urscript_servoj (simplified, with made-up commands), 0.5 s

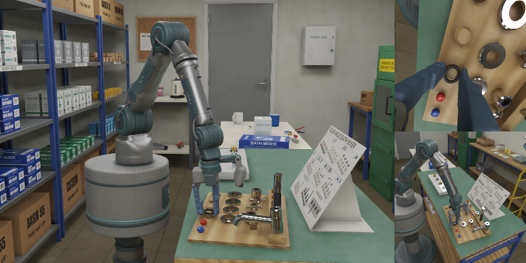R joints 48 34 119 8 24 38, 366 -347 31, 8 0 -100, 100 -5 8, 33. Torso joints 175. Base. Camera 395 -1672 528, -6 98 -17, 100 6 0
servoj([0.8309, 0.5936, 2.0744, 0.1412, 0.4163, 0.6613])
rq_move(161)
set_torso([0.175])
set_base([0.000, 0.000, 0.0000])

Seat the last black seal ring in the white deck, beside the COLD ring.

servoj([0.8323, 0.5758, 2.0728, 0.1355, 0.4353, 0.6659])
rq_move(162)
set_base([0.000, 0.000, 0.0003])
